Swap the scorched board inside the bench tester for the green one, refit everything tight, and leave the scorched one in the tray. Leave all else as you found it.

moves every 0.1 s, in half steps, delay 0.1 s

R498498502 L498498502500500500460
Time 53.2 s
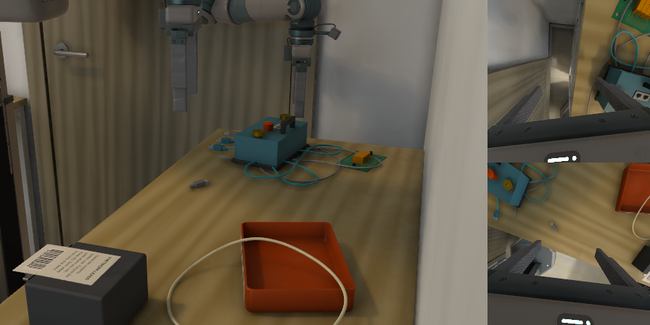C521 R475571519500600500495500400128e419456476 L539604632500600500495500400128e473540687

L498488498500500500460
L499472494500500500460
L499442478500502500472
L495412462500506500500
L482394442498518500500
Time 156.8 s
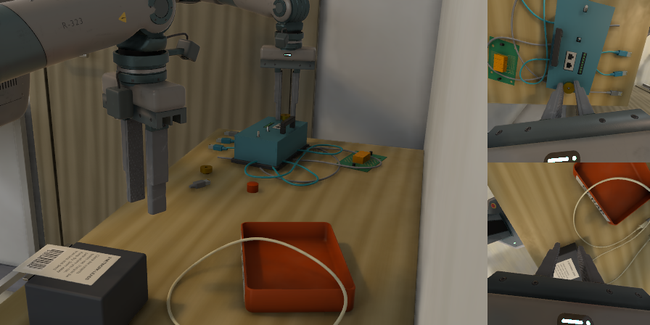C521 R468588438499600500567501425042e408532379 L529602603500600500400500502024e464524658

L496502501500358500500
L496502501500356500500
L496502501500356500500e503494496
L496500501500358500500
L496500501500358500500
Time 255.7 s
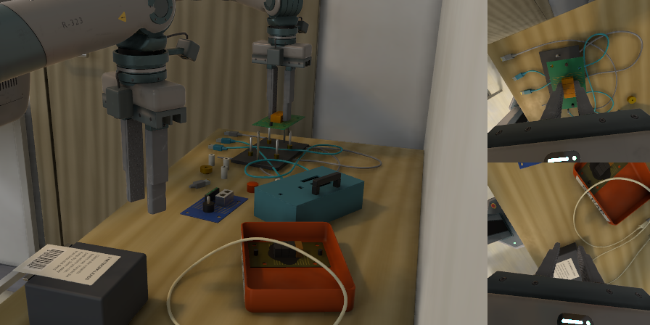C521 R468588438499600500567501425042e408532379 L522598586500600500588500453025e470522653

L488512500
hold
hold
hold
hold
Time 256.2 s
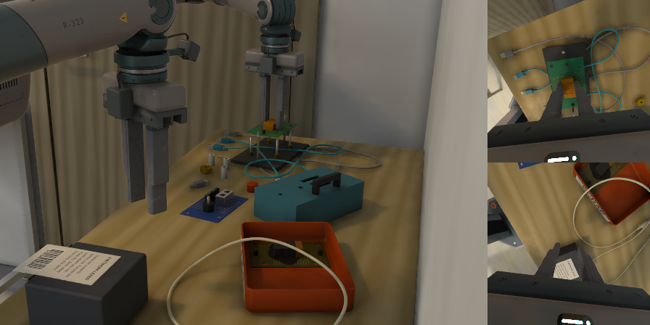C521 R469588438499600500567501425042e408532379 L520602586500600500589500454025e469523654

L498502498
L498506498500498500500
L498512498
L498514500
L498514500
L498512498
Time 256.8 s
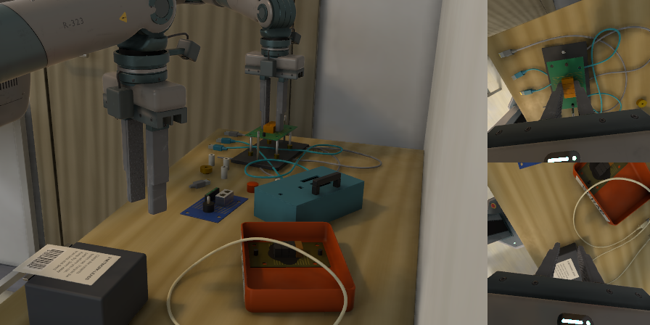C521 R469588438499600500567501425042e408532379 L520604586500600500589500455025e469524654

L498508498
L498502498
hold
hold
L498504498
L498514498
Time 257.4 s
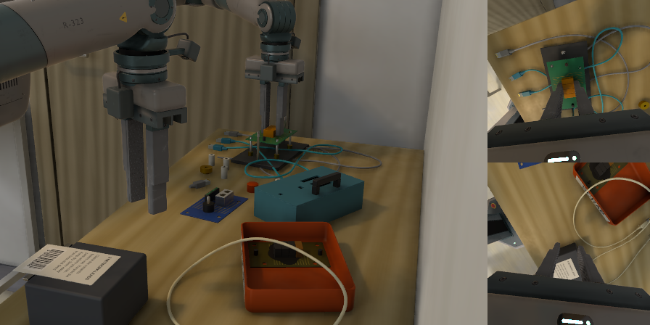C521 R469588438499600500567501425042e408532379 L520606586500600500589500455025e469525654

L498528500
L498536500
L498534500
L498526498500500500512
hold
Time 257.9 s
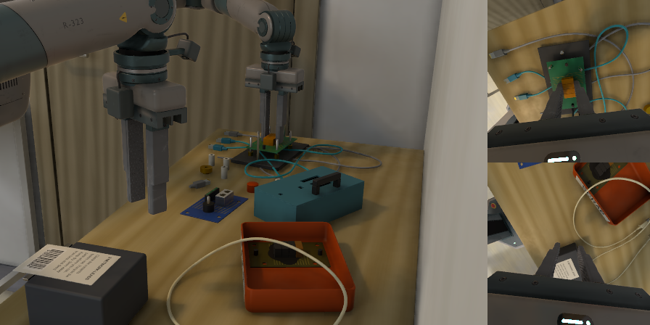C521 R469588438499600500567501425042e408532379 L520612586500600500589500455025e470527653

hold
hold
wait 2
L498480500
L494460497500502498500e500484498
L480430483500510498500e498472498
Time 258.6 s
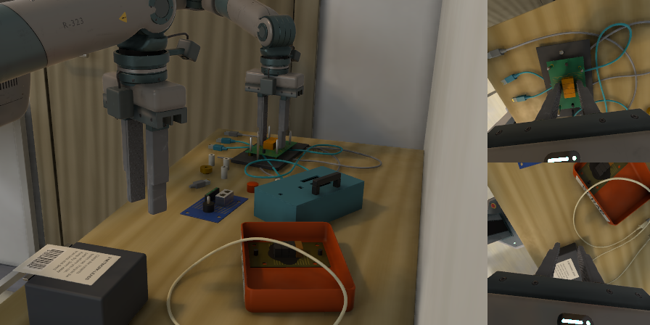C521 R469588438499600500567501425042e408532379 L520614586500600500589500455037e470527653

L461410467500520500495e499464494
L441404447500530500500e504460487
L424414431500536500497
L413456421500540500500
L409504419500542502500
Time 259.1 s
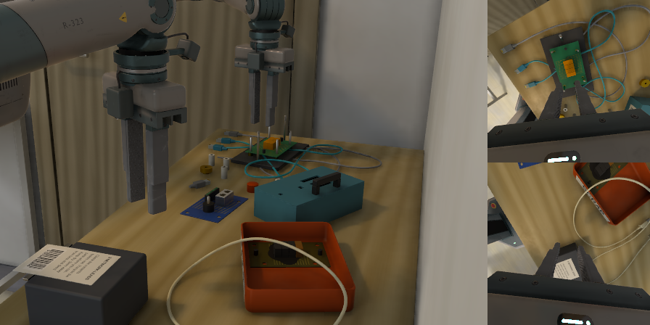C521 R468588438499600500567501425042e408532379 L512597579501600500582499442029e469521653

L416554426500544502500
L427582437500542502500
L443580453500534502500
L459560467500530500500
L477534481498552500500e515508480
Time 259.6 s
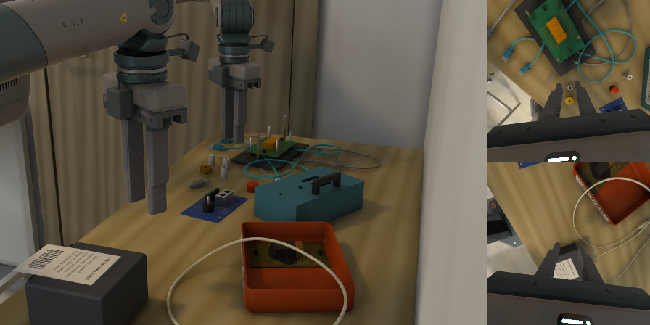C521 R469588437499600500567501425042e408532379 L496606564500600501561500421029e476522645

L489514491498584500500e507502491
L496502497498608500500e503498494
L498498498500618500500
L498498500500622500500
L498498500500616500500
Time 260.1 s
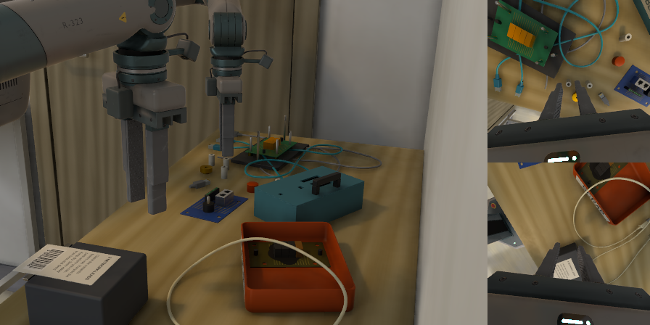C521 R468588438499600500567501425042e408532379 L493610562500600500516500401029e478523643

L498498500500582500500e502496498
L498498500500544500500
hold
hold
hold
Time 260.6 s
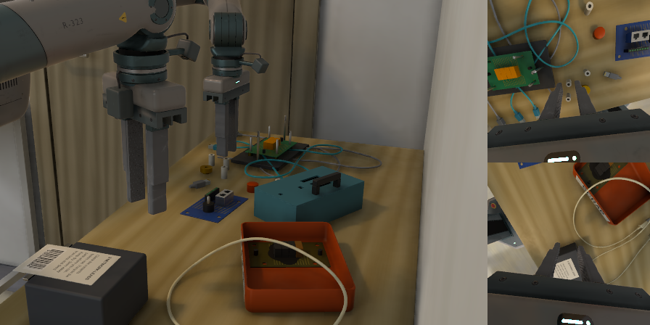C521 R468588437499600500567501425042e408532379 L493610562500600500455500411029e478523643

hold
L498514500
L498528500
L496540501
L498540500
L498528500
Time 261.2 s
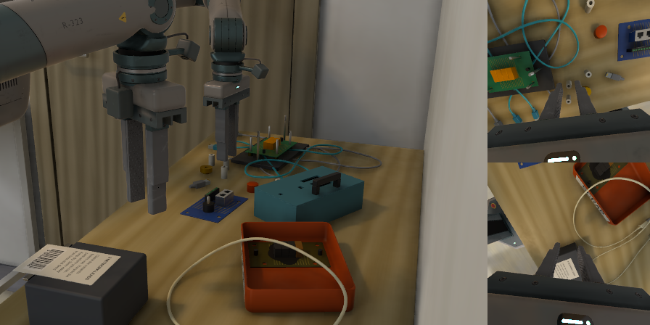C521 R468588437499600500567501425042e408532379 L493614562500600500455500411029e478525643

L498514500
hold
L498498498500500498495
hold
L498498500500500500495
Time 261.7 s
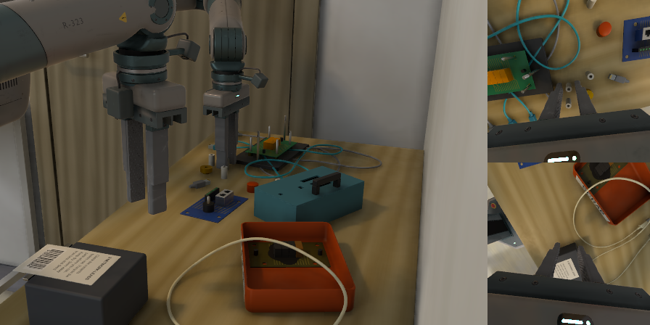C521 R468588437499600500567501425042e408532379 L493618562500600500455500411029e479527642

L498498500500500500495
L498498500500500500495
L498498500500500500495
L498498500500500500495
L498498500500500500495
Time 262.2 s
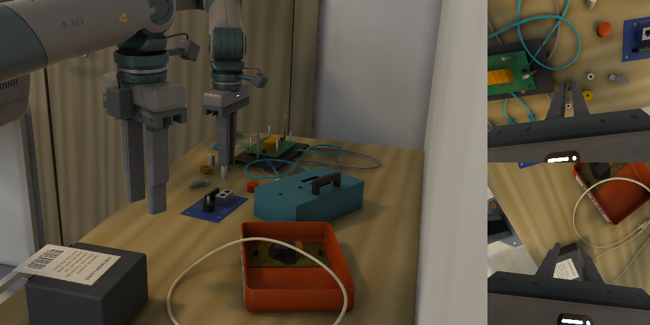C521 R468588437499600500567501425042e408532379 L493618562500600500455500411014e479527642

hold
hold
L498498498500500500496
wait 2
L498480502
L503460508
L522434527
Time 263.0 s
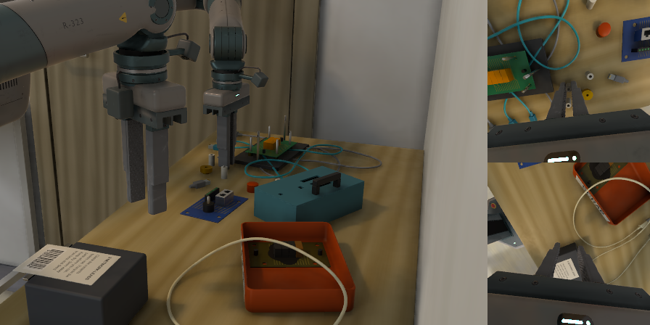C521 R469588437499600500567501425042e408532379 L493617562500600500455500411012e479526642

L541418551
L556408569
L560410575e459476544
L551426564e470480530
L538446545
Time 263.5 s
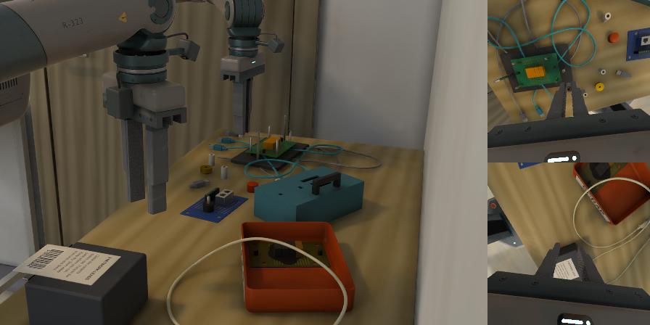C521 R468588438499600500567501425042e408532379 L503600573500600499455499411012e471522651

L520468526
hold
hold
L498498500
hold
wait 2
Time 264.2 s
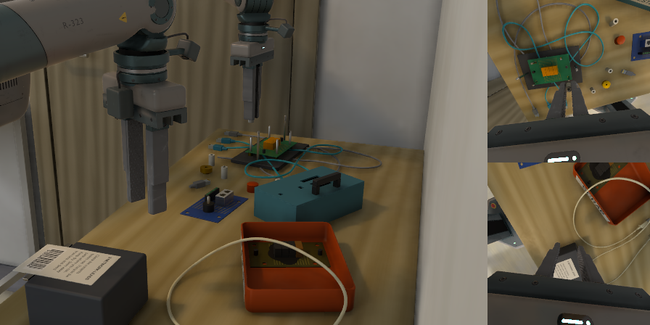C521 R468588438499600500567501425042e408532379 L507595578500600500455500411012e468520654

L498508498
L498518498
L498532498
L498540498
L498538500
L498530500
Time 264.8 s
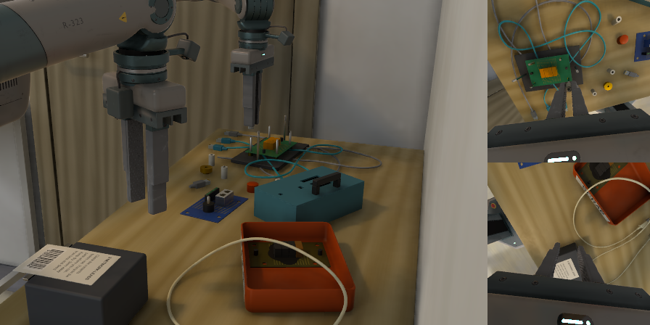C521 R469588438499600500567501425042e408532379 L507599578500600500455500411012e469522653

L498520500
L498516498
hold
hold
hold
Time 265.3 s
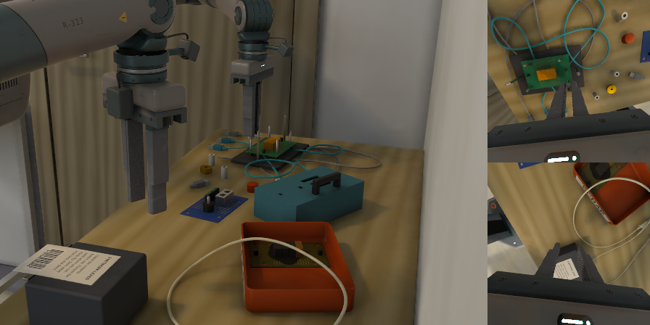C521 R468588438499600500567501425042e408532379 L507605578500600500455500411012e470524653

L498498500
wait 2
L498506500
L498514498
L498528498
L498534498
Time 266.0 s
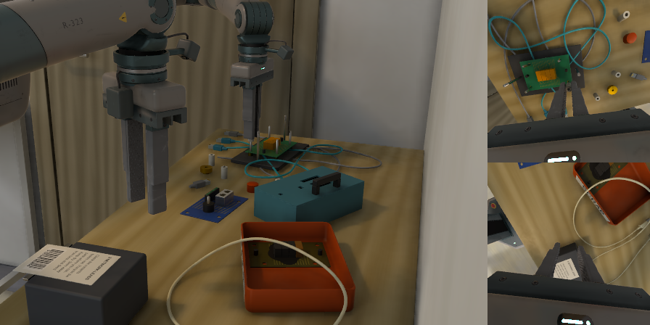C521 R468588438499600500567501425042e408532379 L507607578500600500455500411012e470525653

L496532501e507506493
L496524501500500498512
hold
hold
hold
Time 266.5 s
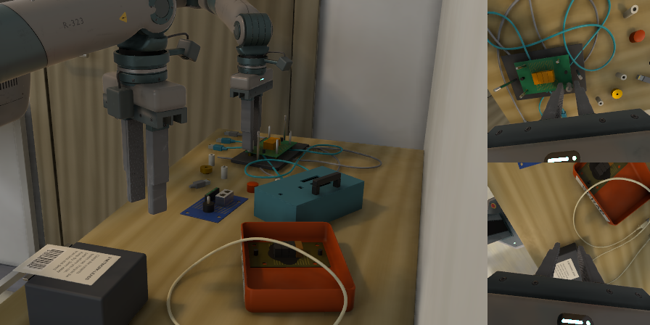C521 R469588438499600500567501425042e408532379 L507612578500600500455500411024e470526653

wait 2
L498484498
L496468499
L489440495
L477428491500500500504
L446450477
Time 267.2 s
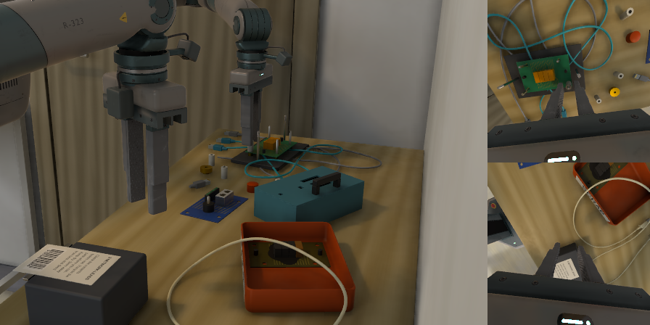C521 R469588438499600500567501425042e408532379 L507610578500600500455500411024e470525653

L417490465
L401528457e516500482
L404544458
L421542466
L443532477
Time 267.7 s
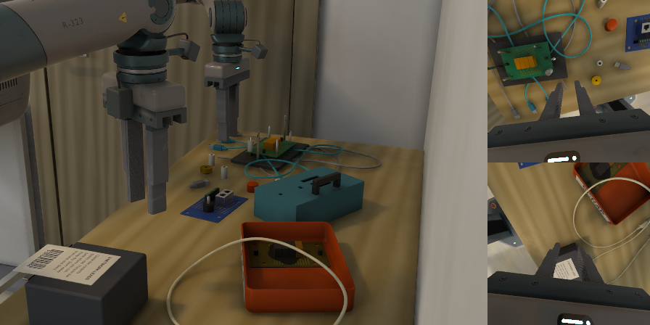C521 R468588438499600500567501425042e408532379 L492606571501600500455500411028e471523652

L468516486
hold
hold
hold
L498498500
hold
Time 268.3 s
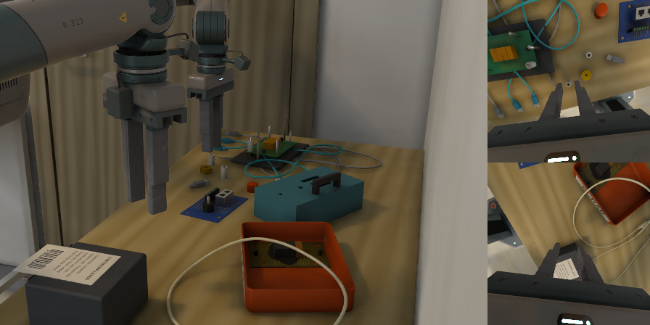C521 R469588437499600500567501425042e408532379 L485610568500600500455500411028e472525650

L498500500
hold
hold
L498498500
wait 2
L498512500
L498528500
L498540500
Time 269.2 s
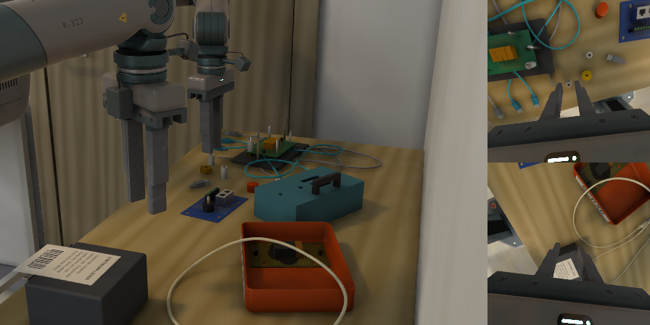C521 R468588437499600500567501425042e408532379 L485612568500600500455500411028e472525650

L498540500
L498526500
L498512500
L498502500500500500500
L498498500500500500495
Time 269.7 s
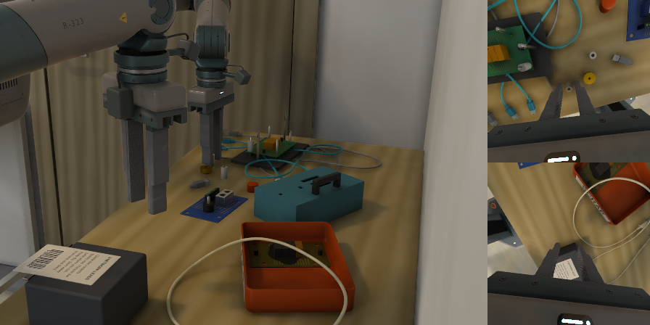C521 R469588437499600500567501425042e408532379 L485618568500600500455500411028e473528650

hold
L498498500500500500495
hold
L498498498500500500495
hold
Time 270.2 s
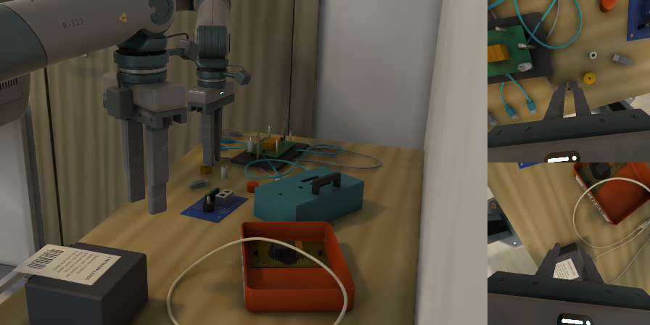C521 R468588437499600500567501425042e408532379 L485618568500600500455500411013e473528650

L498498498500500500496
hold
L498498500500500500496
L498498500500500500504
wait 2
L500482502
L507466507
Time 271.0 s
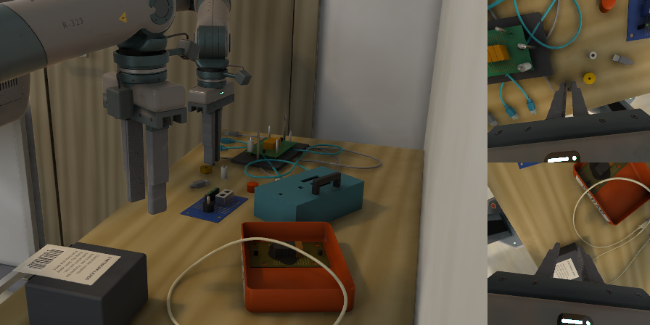C521 R468588437499600500567501425042e408532379 L485618568500600500455500411012e473528649

L530450530
L554444555e463482539
L577442577e455484544
L588444587
L593448593
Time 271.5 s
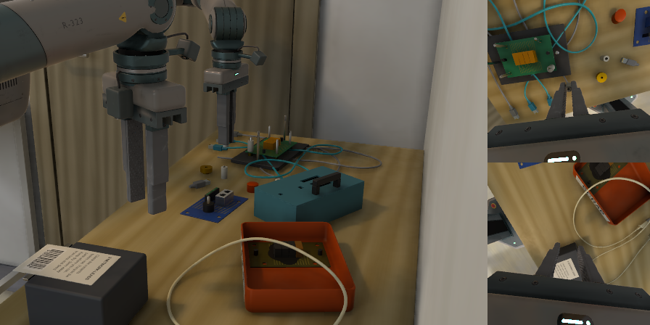C521 R468588438499600500567501425042e408532379 L495608577499600499455499411012e467525656

L593448593
L591448591
L586450585
L570460571
L551470550
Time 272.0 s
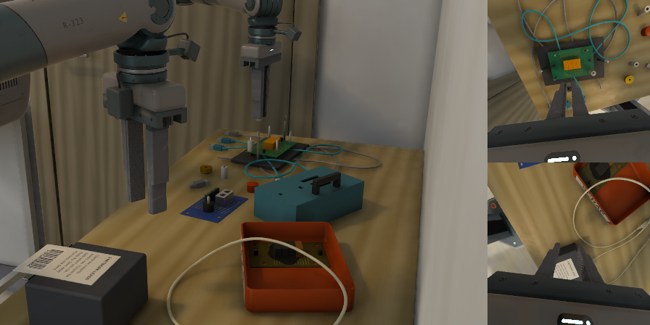C521 R469588438499600500567501425042e408532379 L514598596499600499455499411012e460526662

L528482529
hold
hold
hold
hold
hold
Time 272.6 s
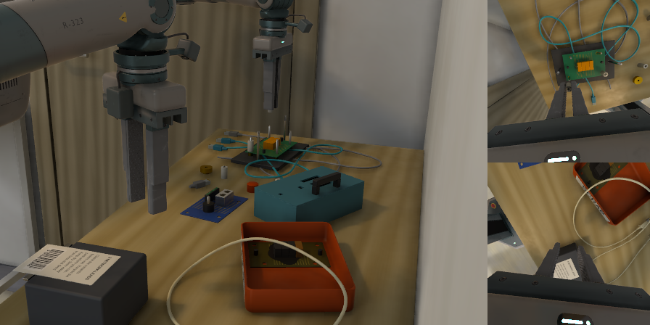C521 R469588438499600500567501425042e408532379 L519595602500600500455500411012e460525663

hold
L496498497
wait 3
L498506498e507494493
L496518497
L496532499
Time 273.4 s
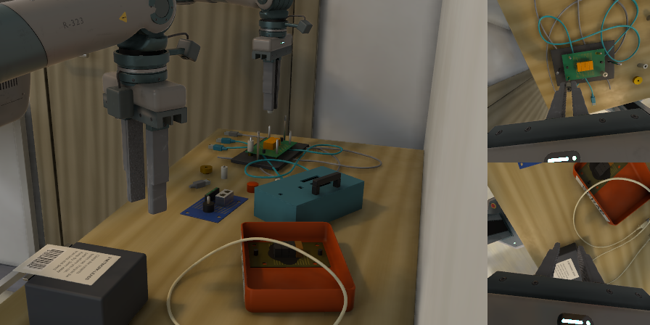C521 R469588438499600500567501425042e408532379 L519595601500600500455500411012e460525663

L496538499
L496536501
L498528500
L498520498
L498516498
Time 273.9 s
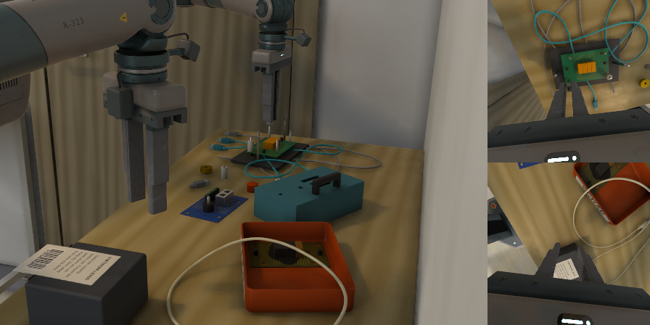C521 R469588438499600500567501425042e408532379 L519603601500600500455500411012e460527663

hold
L498504498
hold
hold
hold
L498504498
